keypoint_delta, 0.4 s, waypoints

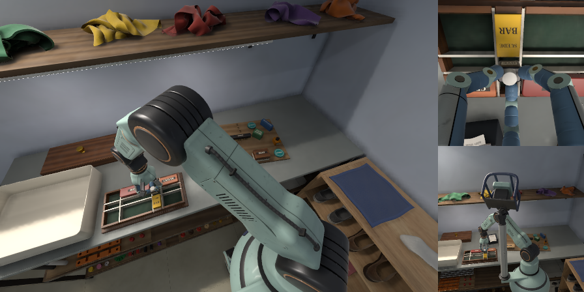R -299 672 276, 0 99 -10, -98 2 19, 19, tips 0 -20 147, 16 10 147, -12 8 145. Base. Head -19 53. Camera 765, 0 80 61, 100 0 0

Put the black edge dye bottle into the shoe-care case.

R501510499484500503514499498t500513494i483489490m511493494
